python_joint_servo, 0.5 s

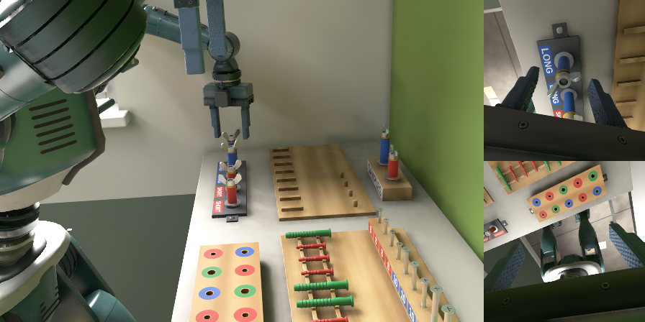R joints 113 20 -68 97 -62 115 -92, 349 -50 1229, 0 0 -100, 0 -100 0, 110. L joints 51 115 -69 120 97 -70 -94, 247 503 945, 0 0 -100, 98 -18 0, 64. Torso joints 401. Base. Camera 512 -681 1333, -19 92 -36, 98 18 -7
right.servo_j([1.979, 0.347, -1.185, 1.689, -1.081, 2.007, -1.611])
right.gripper.move(0.110)
left.servo_j([0.898, 2.013, -1.201, 2.098, 1.689, -1.217, -1.636])
left.gripper.move(0.064)
torso.move(0.401)
base.move(0.000, 0.000, 0.000)

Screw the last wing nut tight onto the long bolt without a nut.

right.servo_j([1.980, 0.346, -1.184, 1.687, -1.080, 2.009, -1.612])
left.servo_j([0.858, 2.023, -1.176, 2.100, 1.702, -1.198, -0.514])
